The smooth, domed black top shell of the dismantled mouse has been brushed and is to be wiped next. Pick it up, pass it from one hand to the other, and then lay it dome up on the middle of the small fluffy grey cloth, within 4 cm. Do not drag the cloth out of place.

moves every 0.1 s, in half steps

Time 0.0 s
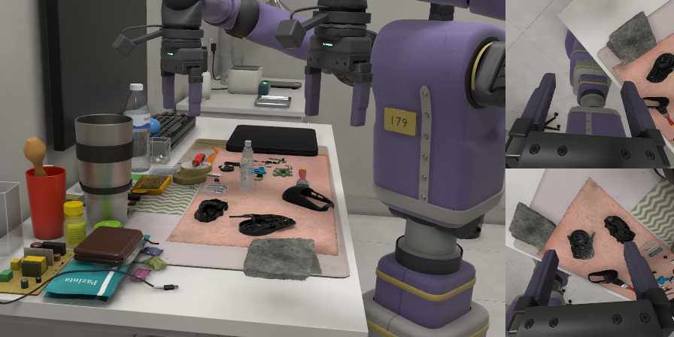C516 R474540479500600500437500578068e497501530 L529531426500600500437500578068e580492406

R504498499 L504500499
R511500507500504500500
R515504518498512498500 L502498500
R525512537495522495500 L502498502
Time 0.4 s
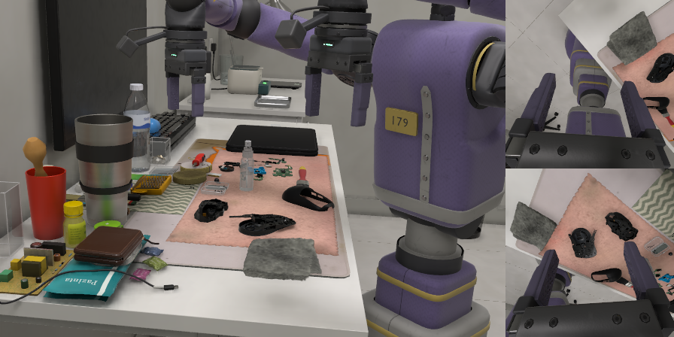C516 R476541482501600499442502581068e498501532 L529531426500600500437500578068e581492406

R540520559495532493500
R552526574495540491500
R559528579494542489500
R559530579494542489500
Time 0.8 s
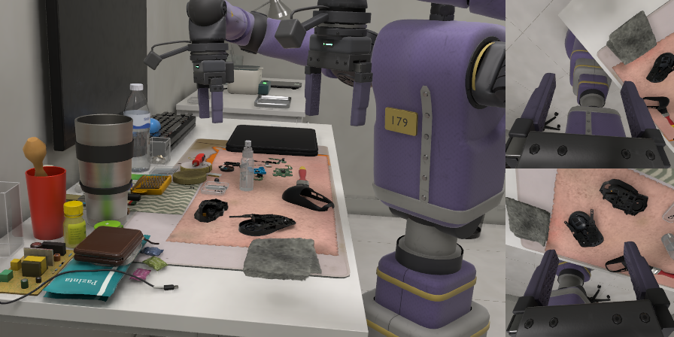C516 R487547498507600493468509594068e504509550 L529531426500600500437500578068e581492406

R559532579496542488500
R561534581498540486500
R561536581498540486500
R563538576498540486500e581560552
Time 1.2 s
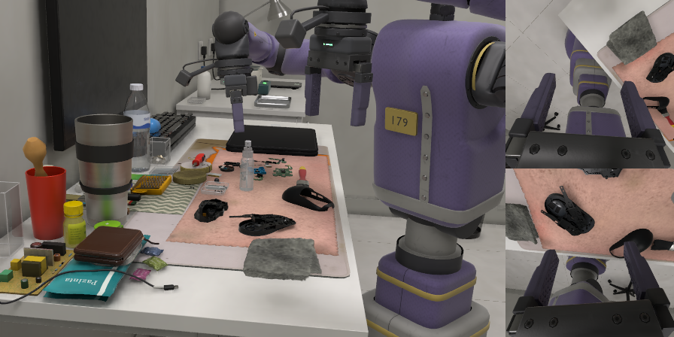C516 R499555515513598487500513599068e519522566 L529531426500600500437500578068e581492406

R562540574498540484500e593548546
R562544573500540484500e602522541
R562548571502542482500e605500532
R563550564502542482500e602484523
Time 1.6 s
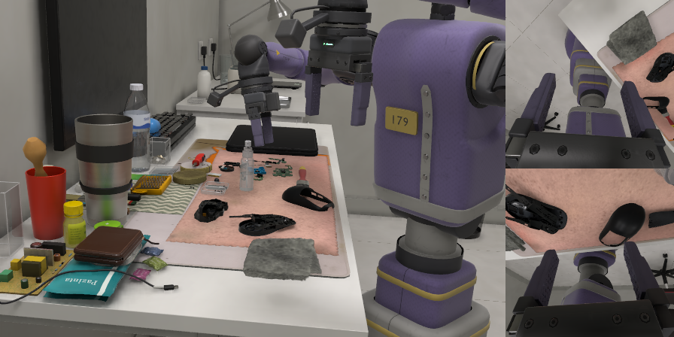C516 R512565530520596480532513594068e542529575 L529531426500600500437500578068e580492406

R560554559502544482500e595480514
R557556547503544479500e573484504
R553560533505544479500e551482501
R543550519504536483500e526474501
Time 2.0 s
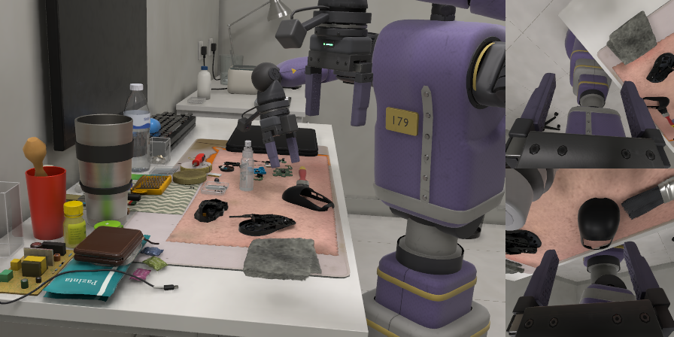C516 R524578539527593475562504579068e560525577 L529531426500600500437500578068e580493406

R527534508502524488500e504470503
R514518502503514494500e492478503
R506506499502506498500
hold
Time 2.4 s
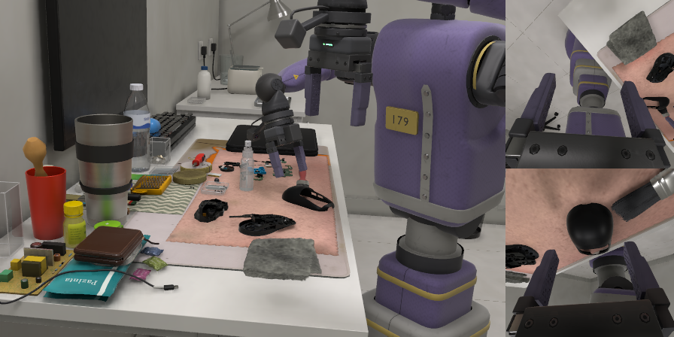C516 R526582540528592473569500573068e560520577 L529531426500600500437500578068e580492406

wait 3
R504498501
R504496501
R504496499
hold
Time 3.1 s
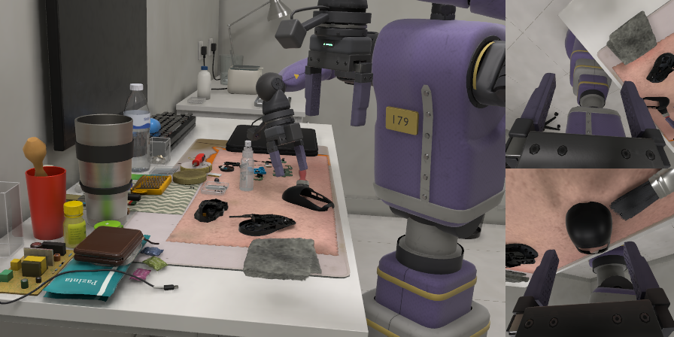C516 R527581540528592473569500573068e561520577 L529531426500600500437500578068e580492406

hold
R502502500
R506512497e490494501
R509522493e482486502
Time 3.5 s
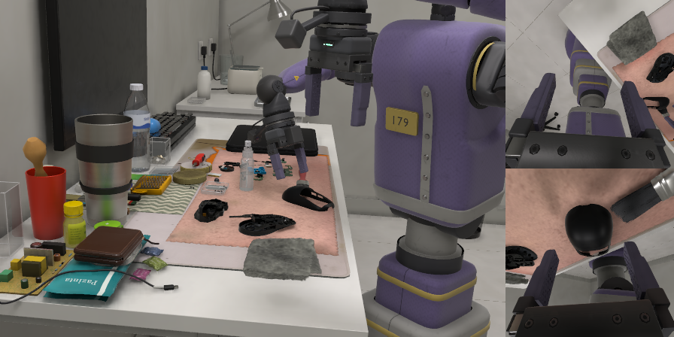C516 R527584539528592473569500573068e560520577 L529531426500600500437500578068e580492406

R513532490e474488501
R515538488e470490502
R513534490e466488500
R511528492e468488500
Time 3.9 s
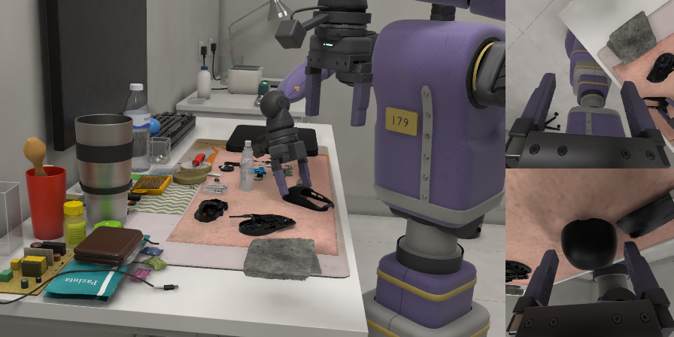C516 R529591537528592473569500573068e554517577 L529531426500600500437500578068e580492406

R509520493e476498499
R507512495e486502500
hold
hold
R502500500
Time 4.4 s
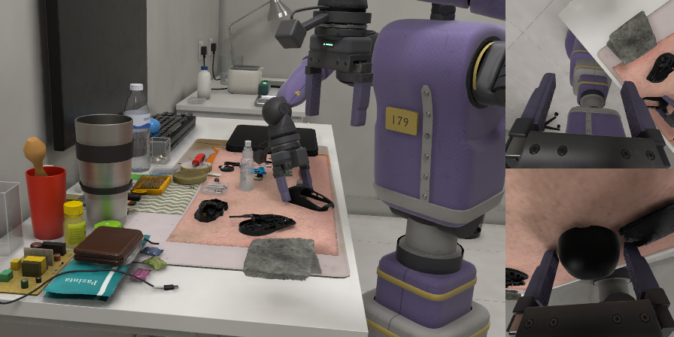C516 R530594536528592473569500573068e552516577 L529531426500600500437500578068e580492406

R502500500500498500497
hold
hold
R502498500500500500497
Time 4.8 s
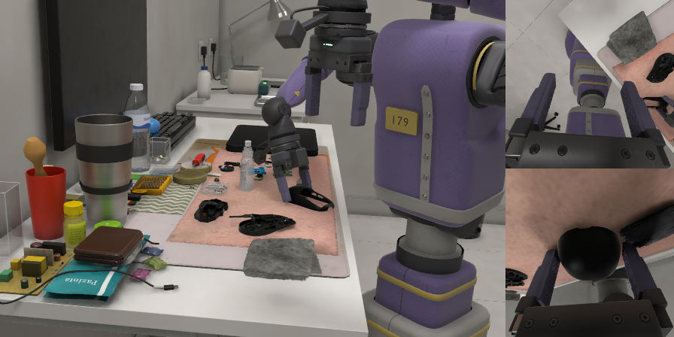C516 R530594536529592473568500573065e551516577 L529531426500600500437500578068e580492406

hold
R502498500500500500497
hold
hold
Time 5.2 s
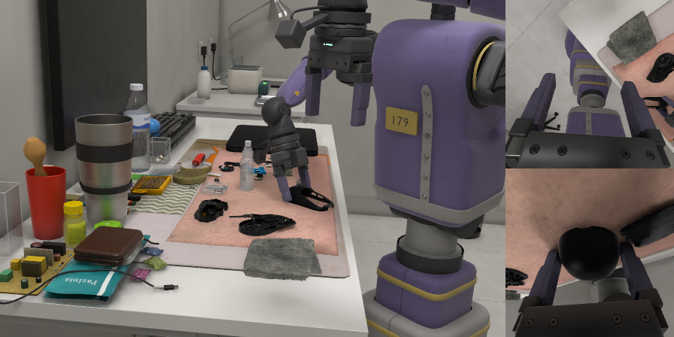C516 R530594536529592473568500573060e551516577 L529531426500600500437500578068e580492406

R502500502500500502497
hold
R504498499
hold
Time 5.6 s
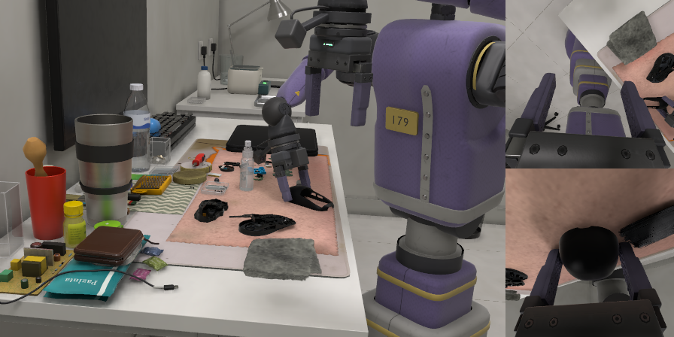C516 R530594536528592473568500573059e551516577 L529531426500600500437500578068e580492406

hold
R500494500 L503504504503508504500
R497484496 L501510510505520505500
R485458480500502500500 L501518520509538509500
